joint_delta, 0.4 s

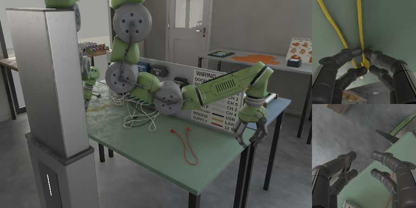R joints 49 -14 64 62 57 -144 -127, 353 -504 186, 0 0 -100, -72 70 0, 24, tips 19 -20 147, 18 20 147, -18 20 147, -18 -20 147. L joints 44 -2 57 20 9 -96 45, 326 549 21, -29 20 -94, -57 -82 0, 0, tips 18 6 145, 18 -10 146, -18 -1 141, -18 18 146. Torso joints 819. Base. Camera -490 -784 665, 70 61 -37, 65 -76 0

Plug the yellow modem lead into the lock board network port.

R500500501500500500501501t500501500i500501500m500500500r500500500 L500503496498498501500499t500495497i500514494m500483505r500500500 B500500500
